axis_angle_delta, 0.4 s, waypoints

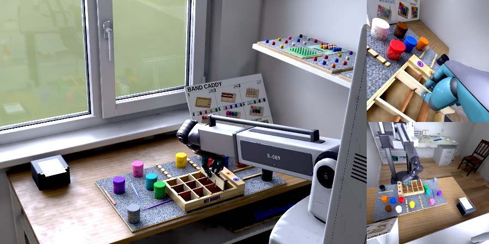R 641 -182 76, -2 1 -100, -25 -97 0, 0, tips 15 40 121, 23 53 121, 6 52 123, -8 28 64, -17 31 56. Base. Camera -386 1013 1000, 64 -65 -41, -70 -71 3

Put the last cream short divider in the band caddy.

position: 0.0 0.0 -0.4; thumb: 0.7 4.1 -3.0; index: -0.5 -2.1 -1.1; middle: -0.3 -2.4 -1.6; ring: 0.0 0.0 -0.2; little: 0.1 -0.1 0.2
base: 0.0 0.0 0.0
